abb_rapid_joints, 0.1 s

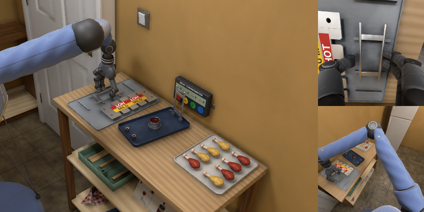R joints 114 1 -111 100 -67 23 62, 645 189 27, -5 -2 -100, -61 79 1, 62, tips 0 -43 176, 15 42 178, -15 42 178. Torso joints 575. Base. Camera 699 -1428 1103, 11 81 -58, 99 -9 6
MoveAbsJ [113.7,0.6,-111.0,100.0,-66.6,22.6,61.5], vmax, fine, tool0;
g_MoveTo 62.2;
Set_thumb [0.0,-42.8,176.3];
Set_index [15.2,41.7,178.0];
Set_middle [-15.2,42.1,178.0];
Set_torso [574.8];
Set_base [0.0,0.0,0.0];

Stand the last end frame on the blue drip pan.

MoveAbsJ [113.9,0.5,-111.0,100.0,-66.9,22.8,61.6], vmax, fine, tool0;
g_MoveTo 46.5;
Set_thumb [0.0,-17.8,170.3];
Set_index [15.2,21.7,174.0];
Set_middle [-15.2,22.1,174.0];
